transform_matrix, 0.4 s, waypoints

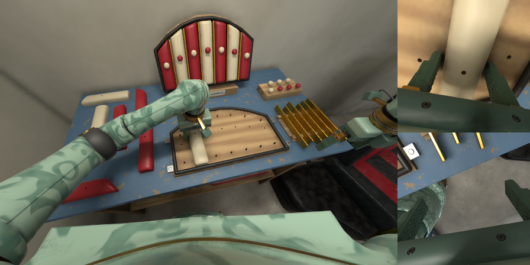R 333 -459 105, 1 -1 -100, -1 -100 1, 110. L 447 -3 25, 0 0 -100, -17 99 0, 62. Base. Head -3 57. Camera 165 -4 482, 54 -3 -84, -5 -100 0
right matrix: 1.000 -0.006 0.006 0.333 -0.006 -1.000 -0.006 -0.459 0.006 0.006 -1.000 0.105; gripper: 0.110
left matrix: -0.985 -0.170 -0.005 0.447 -0.170 0.985 0.001 -0.003 0.004 0.001 -1.000 0.025; gripper: 0.062
base: 0.000 0.000 0.000
head: -0.051 1.001

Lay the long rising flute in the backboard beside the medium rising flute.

left matrix: -0.985 -0.170 -0.004 0.449 -0.170 0.985 0.001 0.004 0.004 0.002 -1.000 0.058
head: -0.050 1.003
